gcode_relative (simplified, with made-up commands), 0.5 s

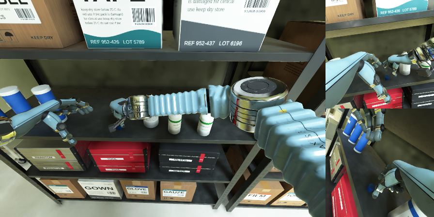R 548 253 94, 9 9 -99, 69 71 13, 27, tips 17 53 128, 16 124 127, 7 69 81, -10 63 72, -21 61 63. L 410 310 195, 19 -51 -84, -98 -17 -12, 108, tips 16 -23 126, 25 -155 127, 6 -155 127, -11 -156 122, -28 -156 103. Camera 122 10 493, 80 8 -60, 10 -99 0

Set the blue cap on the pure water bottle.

T1 G91 G1 X19.2 Y22.5 Z-24.9 A0.4 B-0.6 C3.6 S25.8
T2 G91 G1 X2.4 Y-1.3 Z-7.8 A-2.0 B-0.6 C0.3 S108.0
